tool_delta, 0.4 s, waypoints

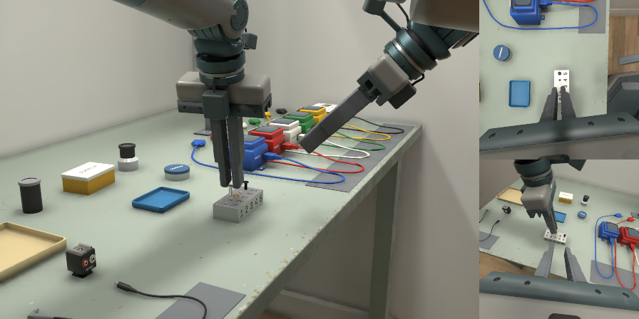R 109 197 777, -67 71 23, 33 0 95, 28. L -13 262 790, 7 97 23, 95 1 -32, 9. Camera 1041, 0 28 96, 100 0 0

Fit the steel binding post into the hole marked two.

R500500500 L498500508500500500491
